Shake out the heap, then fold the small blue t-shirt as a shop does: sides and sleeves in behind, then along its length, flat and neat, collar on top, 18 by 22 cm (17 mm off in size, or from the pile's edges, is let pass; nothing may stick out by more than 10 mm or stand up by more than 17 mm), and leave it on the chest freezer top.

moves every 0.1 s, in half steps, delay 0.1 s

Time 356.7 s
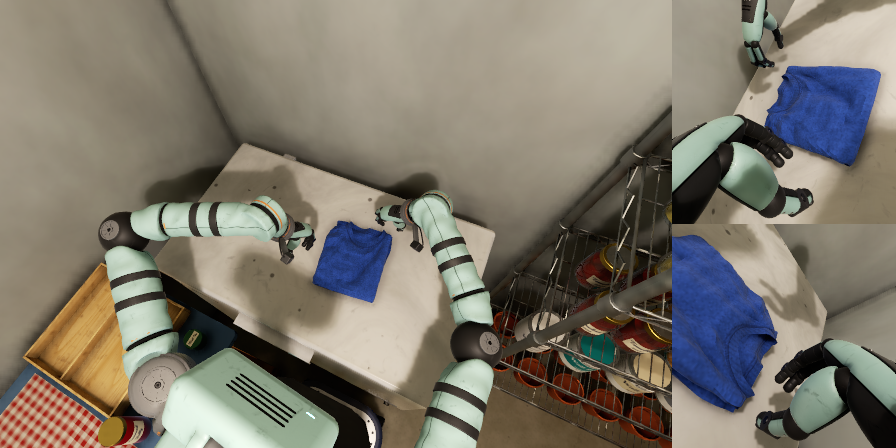C561 R520715363508599513413501549034t513516605i517562605m503562605e551678276 L461697338478595478432469433036t513485604i518436606m503437605e380650329

hold
hold
hold
R498494496
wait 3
R500498500t500506500i500495500m500495500 L504498501501506499500
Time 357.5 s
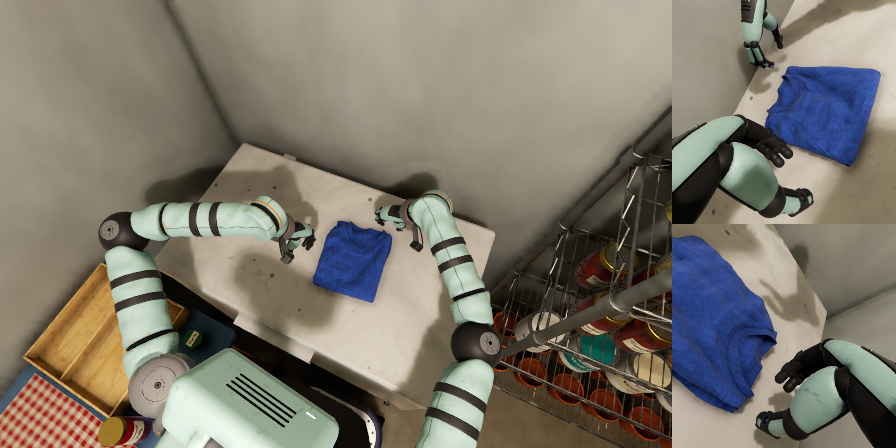C561 R520715363508599513413500549034t513516605i517562605m503562605e551677276 L461697338478595479432469434036t513485604i518436606m503437605e380650329

R497500506500502500500t500511500i500489500m500489500 L509500505503512497500
R495502511500504500500t500512500i500488500m500488500 L513504510503520494500
R495504514500506500500t500502500i500498500m500499500 L517506514503526491500
R496504516499506501500t501508498i500495498m501498499 L519508515503528491500
